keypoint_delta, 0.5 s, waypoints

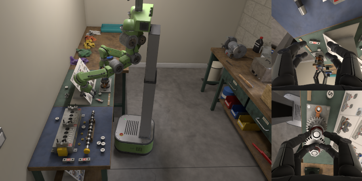R -259 1059 1741, 0 100 0, -98 0 -18, 36, tips 18 -26 146, 18 26 147, -18 14 143, -18 -12 143. L -337 1051 1378, 13 91 40, -95 0 32, 55, tips 19 36 146, 18 -36 146, -18 -35 146, -18 35 147. Base. Camera 2023, 3 58 81, 100 -5 0

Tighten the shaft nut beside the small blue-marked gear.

R496500499500500514499500486t500499500i500502500m500512503r500487503 L500500500496500502504500499t500500500i500500500m500500500r500499500 B500500500
